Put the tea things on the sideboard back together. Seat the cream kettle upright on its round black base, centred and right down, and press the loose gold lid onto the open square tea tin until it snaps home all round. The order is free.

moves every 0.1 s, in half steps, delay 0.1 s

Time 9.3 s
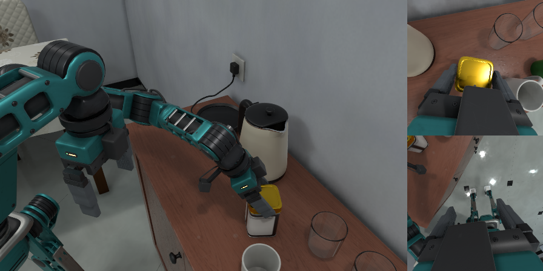C539 R459602339500600500467500406094e414558281 L534655376553584501501500400081e458624430

L500480500
hold
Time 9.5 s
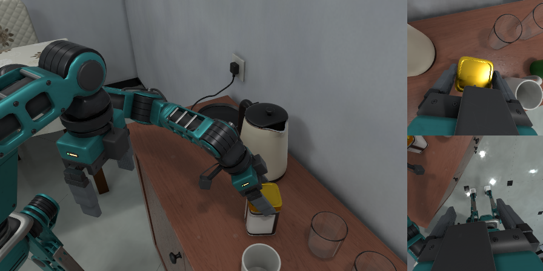C539 R459602339500600500467500406094e414558281 L534653376552585501502500400081e459623430

L500496500
hold
hold
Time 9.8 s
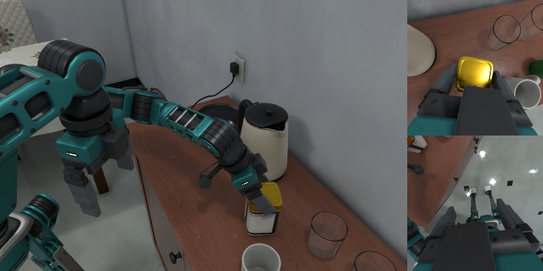C539 R459602339500600500467500406094e414558281 L534653376552585501502500400081e459622430

hold
hold
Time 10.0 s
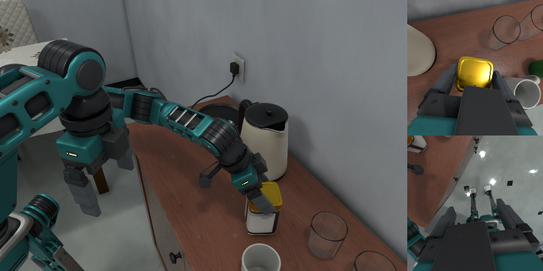C539 R459602339500600500467500406094e414558281 L534653376553585501502500400081e459622430

L500510500
L500520500500500500513
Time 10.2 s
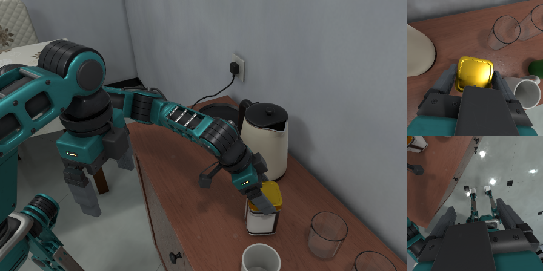C539 R459602339500600500467500406094e414558281 L534653376553585501502500400081e459622430

L500516500
hold
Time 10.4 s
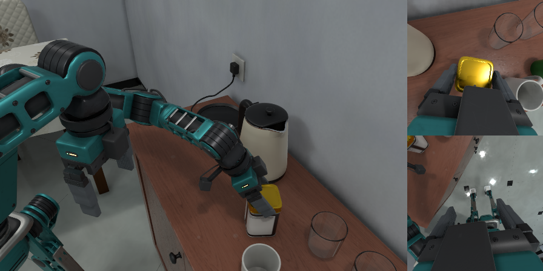C539 R459602339500600500467500406094e414558281 L535655376553585501502500400081e459623430

hold
hold
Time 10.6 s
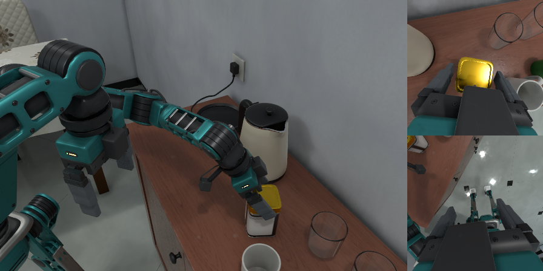C539 R459602339500600500467500406094e414558281 L534655376553585501502500400094e459623430

hold
hold
L484490500
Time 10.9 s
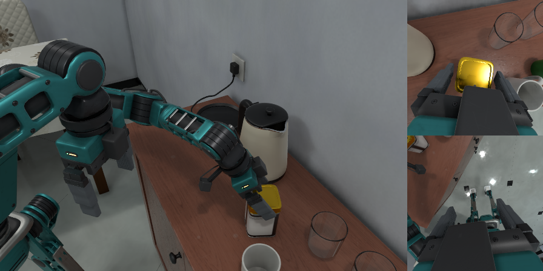C539 R459602339500600500467500406094e414558281 L534655376553585501502500400094e459623430

L468476502500500500460
L450462512500498497460
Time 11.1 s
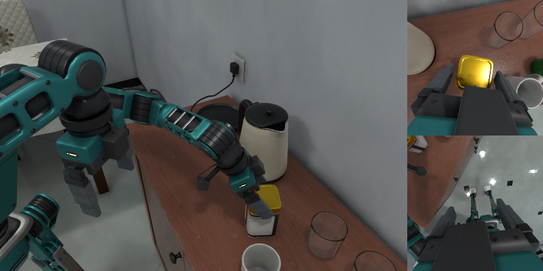C539 R459602339500600500467500406094e414558281 L532654376553585501501500400094e458623431

L439456529501494494460
L445468560504490489460e475492571
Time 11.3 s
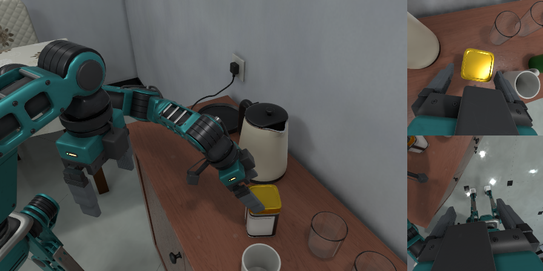C539 R459602339500600500467500406094e414558281 L526649378554584501503500400088e457623434

L459482590506486482464
L468492603505482481500
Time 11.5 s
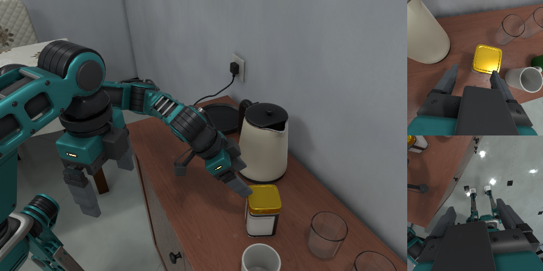C539 R459602339500600500467500406094e414558281 L521646385559581505507501400070e455622442

L472494605505482481500
L475496605506482479500
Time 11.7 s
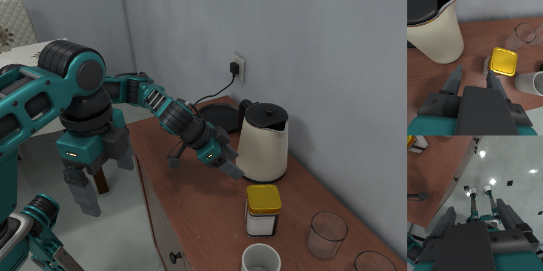C539 R459602339500600500467500406094e414558281 L517645397564576511514502401052e450622452

L477494606505482478500
L484494608505482478500
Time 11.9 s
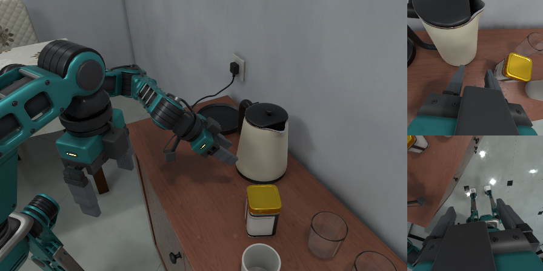C539 R459602339500600500467500406094e414558281 L514645409569570517521503402048e444620461

L491494607506482479500
L501492607506482479500
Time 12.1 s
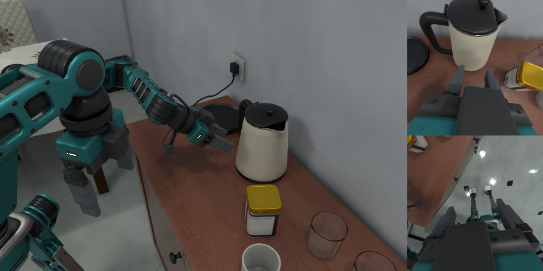C539 R459602339500600500467500406094e414558281 L513644421574563523528503404048e436616469

L510494608505482481500
L519494606505484481500
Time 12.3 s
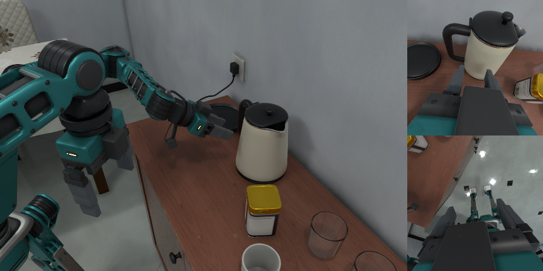C539 R459602339500600500467500406094e414558281 L514643432577557529534502406048e430611475

L525494598506484482500
L522496572503488487500
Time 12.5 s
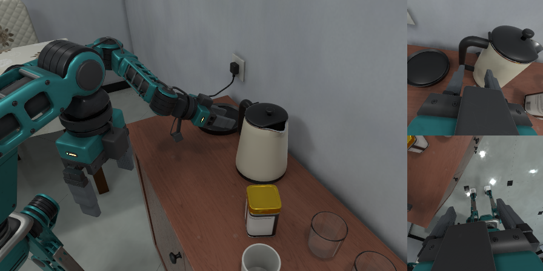C539 R459602339500600500467500406094e414558281 L517642447579549537542501409048e424604480

L516498546501494492500
L508498522502496496500
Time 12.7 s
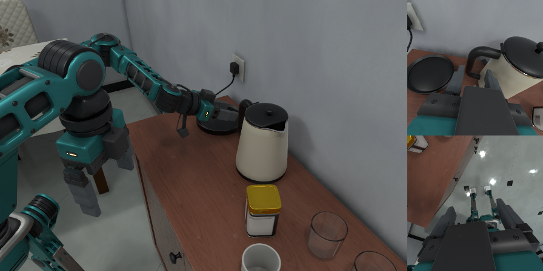C539 R459602339500600500467500406094e414558281 L519642452580546539544500410048e423602481

L502500506
hold
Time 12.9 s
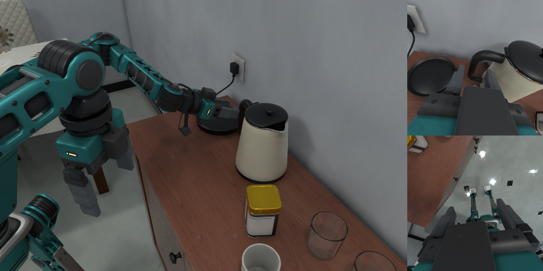C539 R459602339500600500467500406094e414558281 L519642453580546540545500411048e423602481

hold
L509506505
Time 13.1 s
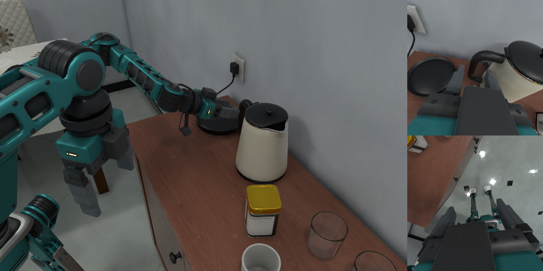C539 R459602339500600500467500406094e414558281 L519642453580546540545500411048e423602481

L522512511
L538520518
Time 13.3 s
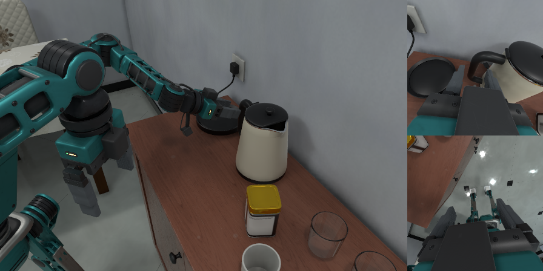C539 R459602339500600500467500406094e414558281 L521643454579546540545500411048e423603480

L549526525e518520488
L554530526500502500500
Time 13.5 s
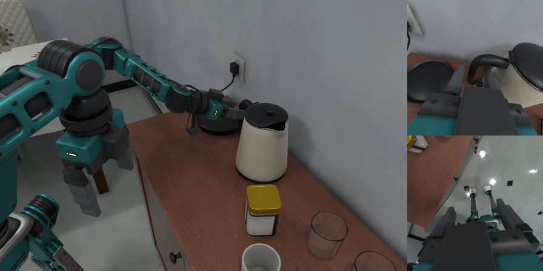C539 R459602339500600500467500406094e414558281 L525645456579546540545500411048e425605479

L551530525
L539524520
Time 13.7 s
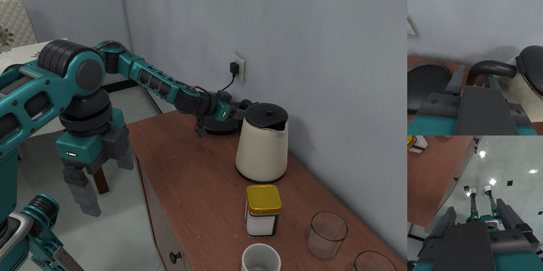C539 R459602339500600500467500406094e414558281 L531648459580546540544500410048e427608478

L526514513
L512506506
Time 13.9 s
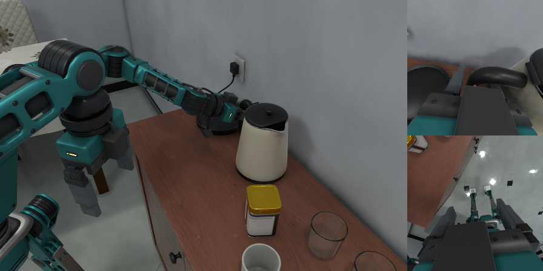C539 R459602339500600500467500406094e414558281 L535651461580546539544500410048e429611476

hold
hold
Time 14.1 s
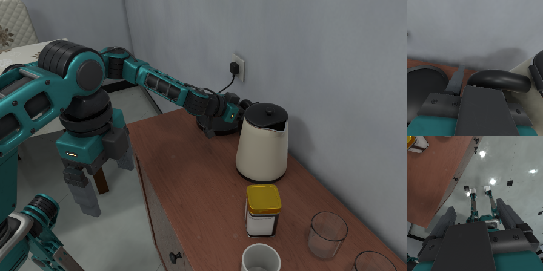C539 R459602339500600500467500406094e414558281 L536651461580546539544500410048e430611475

L500500500500500500460
L498500501500500500460
L500500500500500500460
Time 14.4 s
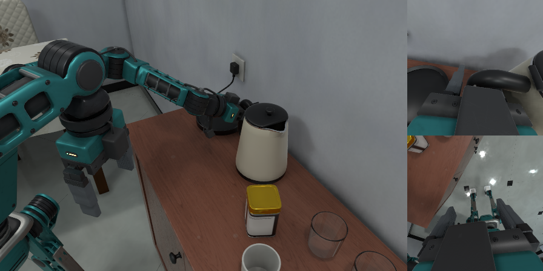C539 R459602339500600500467500406094e414558281 L536651461580546539544500410042e430611475

L500500500500500500462
hold
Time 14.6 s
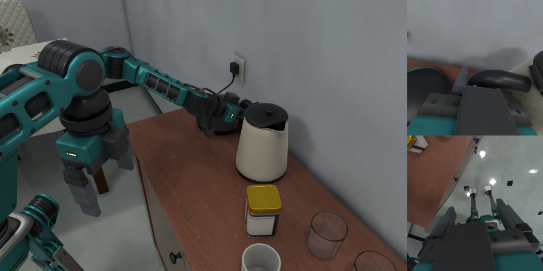C539 R459602339500600500467500406094e414558281 L536651462580546540544501410029e430611475

hold
L500500497499500498500
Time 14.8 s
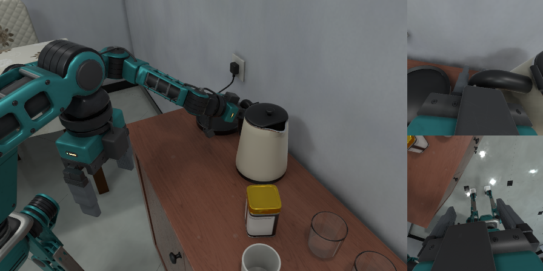C539 R459602339500600500467500406094e414558281 L536651462580546540544501410029e430611475

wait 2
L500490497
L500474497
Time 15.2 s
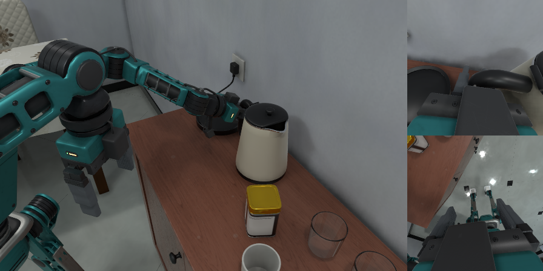C539 R459602339500600500467500406094e414558281 L536651462579546540544501410028e430611475

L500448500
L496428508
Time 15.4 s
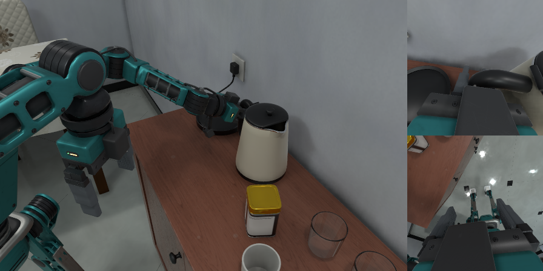C539 R459602339500600500467500406094e414558281 L536649461579546540544503410029e429610476

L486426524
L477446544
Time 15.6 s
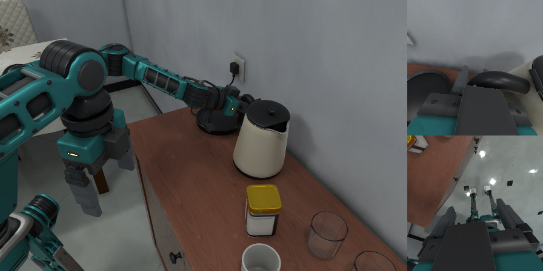C539 R459602339500600500467500406094e414558281 L536643462580545540544502410035e429608476

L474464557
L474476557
